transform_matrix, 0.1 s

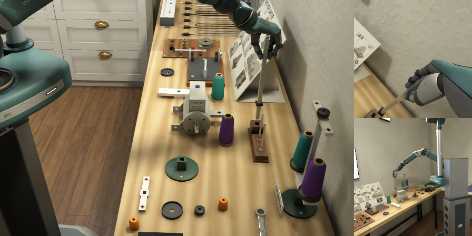R 530 588 313, 4 17 -99, 71 69 14, 6, tips 15 36 125, 24 57 126, 6 57 125. Base. Camera 917 -400 848, -46 65 -60, 81 58 0
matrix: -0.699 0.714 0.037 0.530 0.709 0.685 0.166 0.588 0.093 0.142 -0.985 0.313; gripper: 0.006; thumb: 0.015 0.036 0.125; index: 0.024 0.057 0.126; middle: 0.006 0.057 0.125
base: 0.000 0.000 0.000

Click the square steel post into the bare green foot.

matrix: -0.693 0.720 0.043 0.524 0.716 0.680 0.158 0.561 0.085 0.141 -0.986 0.325; gripper: 0.000; thumb: 0.016 0.048 0.121; index: 0.023 0.051 0.124; middle: 0.006 0.052 0.123
